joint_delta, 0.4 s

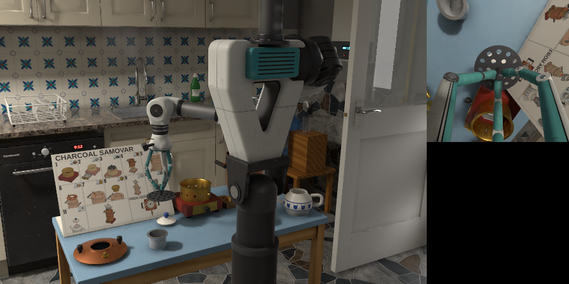R joints 55 17 -59 73 -128 95 -128, 568 -7 150, 1 0 -100, 99 -12 0, 8, tips 0 -9 199, 11 8 199, -7 5 199. Torso joints 480. Base. Camera -770 621 698, 82 -52 -25, -54 -84 1

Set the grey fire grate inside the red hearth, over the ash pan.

R519596546504541520465492t500513495i482489492m516491493 B500500500
